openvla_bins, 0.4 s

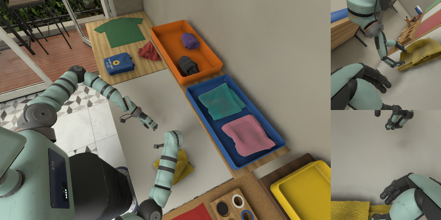R 25 227 855, -3 85 53, 8 -53 85, 28, tips 12 19 104, 18 60 105, 3 59 105. L -84 105 899, 27 65 71, -88 -13 46, 34, tips 13 -16 105, 18 -63 105, 4 -63 106. Base. Camera 1696, 1 -51 -86

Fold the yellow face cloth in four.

110 132 138 110 104 96 87 128 128 128 128 128 128 128 128 128 128 128 128 128 128 128 107 128 128 128 128 128 128 128 128 128 128 128 128
